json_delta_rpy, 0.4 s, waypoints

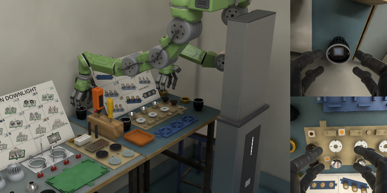R 392 -83 151, 0 0 -100, 0 100 0, 58, tips 18 -37 147, 18 37 147, -18 37 147, -18 -37 147. L 689 268 92, 19 3 -98, -17 99 0, 58, tips 18 37 147, 18 -37 147, -18 -37 147, -18 37 147. Base. Camera -906 1560 995, 61 -69 -39, -75 -66 0

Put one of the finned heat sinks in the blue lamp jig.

{"right": {"position": {"x": 0.1, "y": 0.0, "z": -0.1}, "thumb": {"thumb_x": 0.0, "thumb_y": -0.3, "thumb_z": 0.4}, "index": {"index_x": 0.0, "index_y": 0.4, "index_z": 0.0}, "middle": {"middle_x": 0.0, "middle_y": 0.4, "middle_z": 0.0}, "ring": {"ring_x": 0.0, "ring_y": -0.4, "ring_z": 0.0}}, "left": {"position": {"x": 0.4, "y": -0.2, "z": -36.7}, "rotation": {"roll": 0.0, "pitch": -0.1, "yaw": 0.0}, "thumb": {"thumb_x": 0.0, "thumb_y": 0.6, "thumb_z": 0.4}, "index": {"index_x": 0.0, "index_y": -0.3, "index_z": 0.0}, "middle": {"middle_x": 0.0, "middle_y": -0.3, "middle_z": 0.0}, "ring": {"ring_x": 0.0, "ring_y": 0.2, "ring_z": 0.0}}, "base": {"forward": 0.0, "left": 0.1, "turn_left": 0.0}}
